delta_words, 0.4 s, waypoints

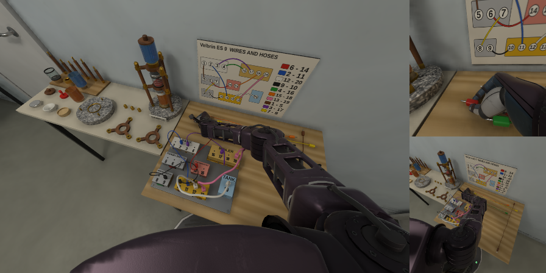R -45 634 518, -58 73 36, 52 0 85, 1, tips 12 29 104, 13 48 106, 5 37 54, -8 33 49, -18 34 44. Base. Head -5 57. Camera 646, 0 84 54, 100 0 0

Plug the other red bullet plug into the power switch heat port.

R left 1 up 28 tipnear 1 ccw 3 tipright 1 close 1t503515495i503484494m500501498r500501499l500501499 B500500500 E499500
